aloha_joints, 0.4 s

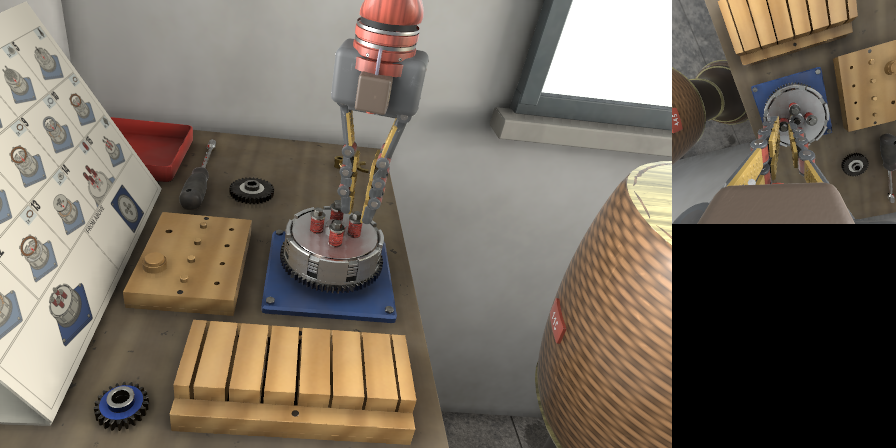R joints -1 4 38 107 -1 30 -88, 478 8 942, 0 -1 -100, 100 0 0, 14. Torso joints 266. Base. Camera 432 551 1256, 11 -83 -55, -97 -20 12
[-0.019, 0.077, 0.666, 1.868, -0.013, 0.528, -1.535, 0.11, 0.266, 0.000, 0.000, 0.000]

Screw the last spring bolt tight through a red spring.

[-0.018, 0.086, 0.671, 1.870, -0.002, 0.507, -2.501, 0.11, 0.266, 0.000, 0.000, 0.000]
